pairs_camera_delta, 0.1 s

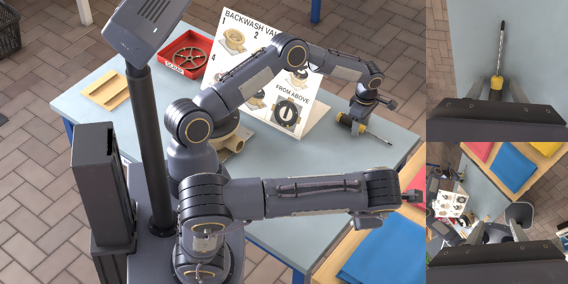R 299 138 1370, 0 23 97, 10 97 -23, 56. L 480 -49 2101, 4 68 73, -64 58 -50, 56. Base. Camera 1540, -5 -68 -73

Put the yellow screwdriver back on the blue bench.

R: position x=+0 y=+0 z=+0 | L: position x=-1 y=-13 z=-14 rotation rx=+0.0 ry=+0.1 rz=-0.1 | base forward=+0 left=+0 turn_left=+0.0
